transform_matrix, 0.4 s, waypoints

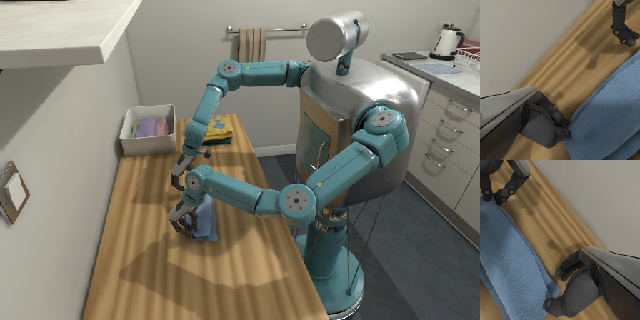R 577 -110 46, -27 -3 -96, 95 13 -27, 45, tips 15 17 124, 22 76 125, 4 77 125. L 601 111 40, -26 4 -96, -95 14 27, 1, tips 14 -33 125, 21 -49 125, 4 -49 126. Base. Camera 613 806 772, -21 -80 -56, -97 25 0
right matrix: -0.135 0.953 -0.271 0.577 0.991 0.131 -0.033 -0.110 0.005 -0.273 -0.962 0.046; gripper: 0.045; thumb: 0.015 0.017 0.124; index: 0.022 0.076 0.125; middle: 0.004 0.077 0.125
left matrix: -0.143 -0.954 -0.263 0.601 -0.990 0.138 0.037 0.111 0.001 0.266 -0.964 0.040; gripper: 0.001; thumb: 0.014 -0.033 0.125; index: 0.021 -0.049 0.125; middle: 0.004 -0.049 0.126
base: 0.000 0.000 0.000

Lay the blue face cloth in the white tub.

right matrix: -0.135 0.943 -0.303 0.576 0.991 0.130 -0.037 -0.110 0.004 -0.305 -0.952 0.024
left gripper: 0.000; thumb: 0.021 -0.077 0.102; index: 0.018 -0.023 0.110; middle: 0.006 -0.033 0.117
